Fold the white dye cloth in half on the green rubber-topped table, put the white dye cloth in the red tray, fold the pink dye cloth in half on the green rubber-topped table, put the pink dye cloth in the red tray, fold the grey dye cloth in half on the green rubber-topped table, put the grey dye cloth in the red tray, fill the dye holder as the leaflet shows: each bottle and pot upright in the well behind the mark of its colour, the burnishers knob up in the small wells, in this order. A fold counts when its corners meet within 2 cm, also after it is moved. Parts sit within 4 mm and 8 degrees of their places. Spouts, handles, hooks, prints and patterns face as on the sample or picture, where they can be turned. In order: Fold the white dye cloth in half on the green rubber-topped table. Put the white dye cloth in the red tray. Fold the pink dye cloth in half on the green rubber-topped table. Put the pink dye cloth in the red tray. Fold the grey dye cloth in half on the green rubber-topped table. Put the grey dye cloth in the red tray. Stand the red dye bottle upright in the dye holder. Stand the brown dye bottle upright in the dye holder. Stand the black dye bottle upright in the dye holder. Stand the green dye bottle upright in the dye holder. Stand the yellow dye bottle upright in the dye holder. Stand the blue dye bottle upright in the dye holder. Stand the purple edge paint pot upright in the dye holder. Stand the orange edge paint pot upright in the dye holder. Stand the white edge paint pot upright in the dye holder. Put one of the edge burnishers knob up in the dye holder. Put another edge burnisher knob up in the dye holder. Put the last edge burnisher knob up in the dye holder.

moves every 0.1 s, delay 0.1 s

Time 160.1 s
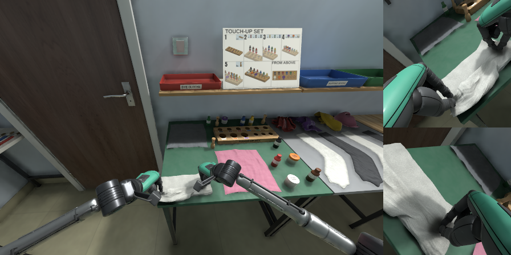C537 R518639333500600500456500590000t515540624i517553626m506544573r490540564l479539558e596594259 L471629318518598503482507402000t515461625i517448626m506455563r490457556l478459551e390584241 E500528

L497502515498498502500
L497502513498498502500
L498502509497498502500
L499503507497498501500
L499504504499498501500
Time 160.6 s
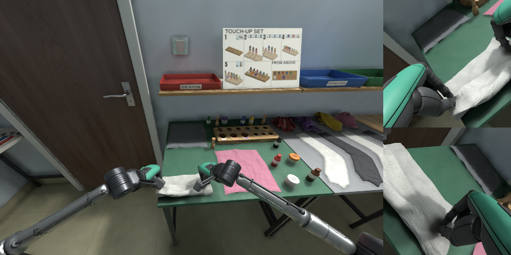C537 R518639333500600500456500590000t515540624i517553626m506544573r490540564l479539558e596594259 L470630324515599499486501401000t515461625i517448626m506455563r490457556l478459551e394586245 E500528

L499504502
L499505501
L499507501
L499508500499500500500
L500507500
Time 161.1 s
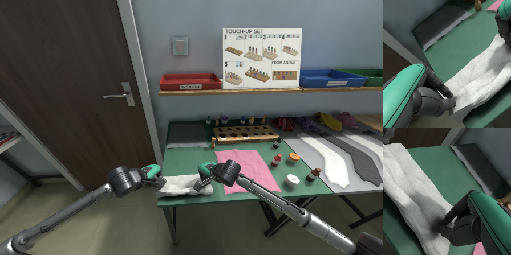C537 R518639333500600500456500590000t515540624i517553626m506544573r490540564l479539558e596594259 L469633325514599499487501401000t515461625i517448626m506455563r490457556l478459551e394587245 E500528

L500504500
hold
hold
hold
L500496499503500500500
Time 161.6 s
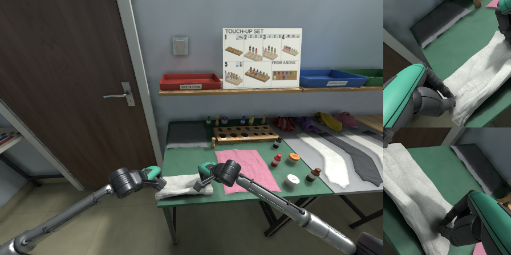C537 R518639333500600500456500590000t515540624i517553626m506544573r490540564l479539558e596594259 L469634325514599498487500401000t515461625i517448626m506455563r490457556l478459551e395587245 E500528

L500493498505500499500
L500491497506500499500
L500491497507500499500
L501491497508500499500
L500490497509500499500
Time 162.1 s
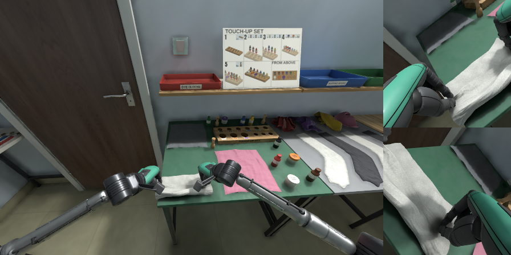C537 R518639333500600500456500590000t515540624i517553626m506544573r490540564l479539558e596594259 L469631324516598508488510401000t515461625i517448626m506455563r490457556l478459551e393586242 E500528

L500490497510500499500
L500492497510500499500e494496490
L500495498511500499500e495497489
L500497499512500499500
L501498499512500498500
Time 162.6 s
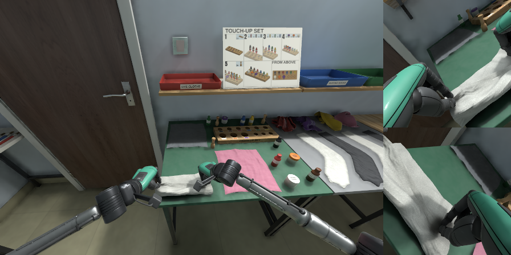C537 R518639333500600500456500590000t515540624i517553626m506544573r490540564l479539558e596593259 L469626323517594529488531406000t515461625i517448626m506455563r490457556l478459551e389584234 E500528

L500500500512500498500
L500501502512500498500
L500502503511500499500
L500501504510499499500
L500502504510499499500
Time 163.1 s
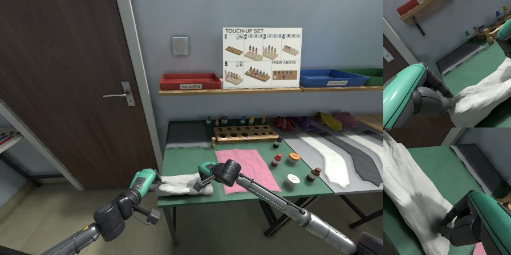C537 R518639333500600500456500590000t515540624i517553626m506544573r490540564l479539558e596594259 L469626325520586547489550414000t515461625i517448626m506455563r490457556l478459551e392588226 E500528

L500502504509500499500
L500502504507500499500
L499502504506500499500
L500501504506500499500
L500501502
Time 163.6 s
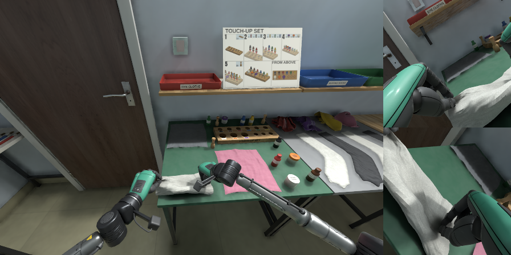C537 R518639333500600500456500590000t515540624i517553626m506544573r490540564l479539558e596594259 L469627327521579558490561421000t515461625i517448626m506455563r490457556l478459551e396592221 E500528

L500500501
hold
hold
L500503500
L500506500499500500500
L500508501
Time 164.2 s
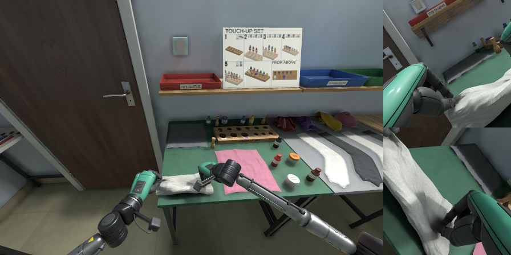C537 R518639333500600500456500590000t515540624i517554626m506544573r490540564l479539558e596594259 L469628327521578558490561422000t515461625i517448626m506455563r490457556l478459551e397593220 E500528

L500508501498500500500
L501506500498500500500e498498505
L500505500498500501500e497497505
L500503499497500501500
L500502496496500500500
